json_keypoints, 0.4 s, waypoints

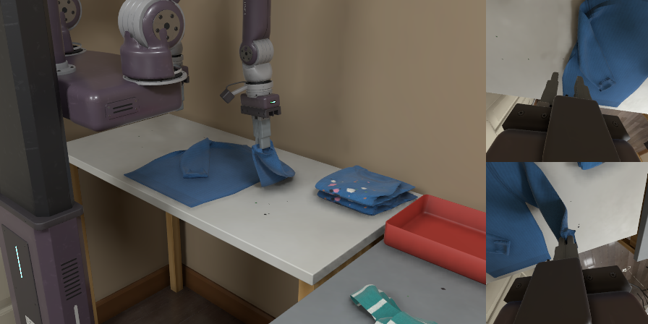R 335 -249 163, -1 -11 -99, -14 -98 11, 4. L 403 167 163, 0 0 -100, -1 -100 0, 34. Base. Camera -602 -1049 624, 68 63 -38, 68 -73 0
{"right": {"points": [335.6, -235.7, 282.5, 336.4, -237.6, 162.0, 333.0, -261.0, 164.7]}, "left": {"points": [403.9, 167.5, 282.6, 403.2, 140.4, 162.7, 403.6, 194.1, 162.6]}, "base": [0.0, 0.0, 0.000]}

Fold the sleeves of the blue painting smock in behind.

{"right": {"points": [325.2, -119.9, 288.9, 324.9, -126.5, 168.5, 328.1, -150.2, 172.2]}, "left": {"points": [403.6, 167.3, 282.8, 403.0, 140.7, 162.8, 403.6, 194.3, 162.8]}, "base": [0.1, -0.7, 0.000]}
